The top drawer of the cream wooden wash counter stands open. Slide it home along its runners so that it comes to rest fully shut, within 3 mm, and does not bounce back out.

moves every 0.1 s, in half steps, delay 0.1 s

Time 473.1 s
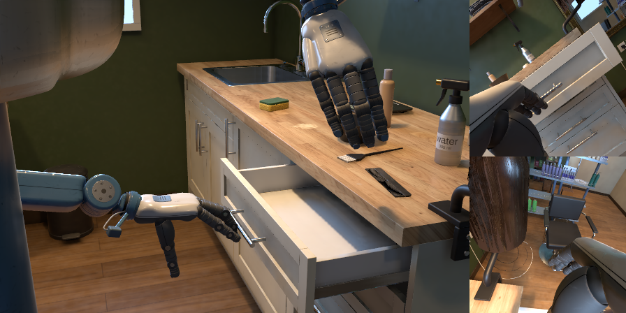C519 R557560477532593516502516401136t521485675i530648677m506649678r482650673l460647646e580430429 L482652515545588512414547478136t521516675i530352677m506352678r482350673l460353646e329577465

L612498536502500496500e611520529
L612498536e609516537
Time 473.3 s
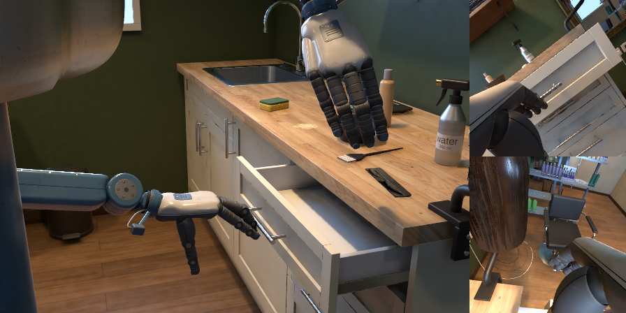C519 R557560477532593516502516401136t521485675i530648677m506649678r482650673l460647646e580430430 L494652518546588512415547478136t521516675i530352677m506351678r482350673l460353646e340580467

L609498537500498496500e602514551
L599498534m499494499e590510561
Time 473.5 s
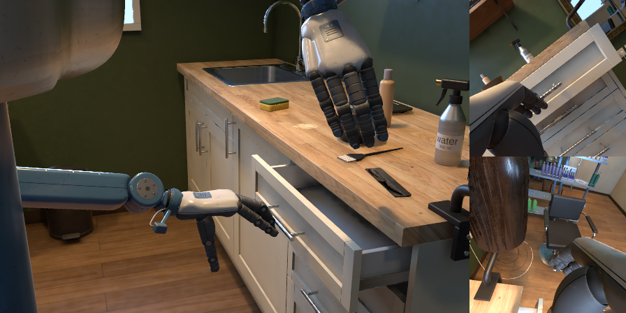C519 R557560477532593516502516401136t521485675i530648677m506649678r482650673l460647646e580430430 L505652522547587512415549478136t521516675i530352677m506351678r482350673l460353646e350581471

L588498530502500496500e578506559
L573496523m498495498e567502554
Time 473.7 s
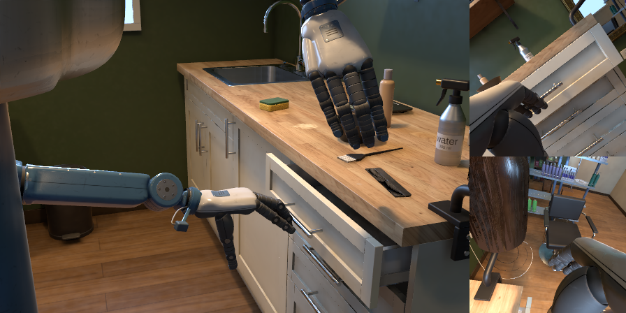C519 R557560477532593516502516401136t521485675i530648677m506649678r482650673l460647646e580430430 L515652525548587513416549478136t521516675i530352677m506350678r482350673l460353646e359583478

L560496519e556500548
L546496514e545496540
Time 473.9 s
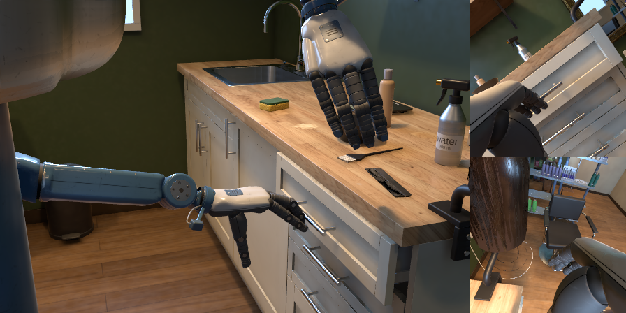C519 R557560477532593516502516401136t521485675i530648677m506649678r482650673l460647646e580430430 L523653528548587513416550479136t521516675i530351677m506350678r482350673l460353646e366583483

L536498513499498497500e538496532
L527498509
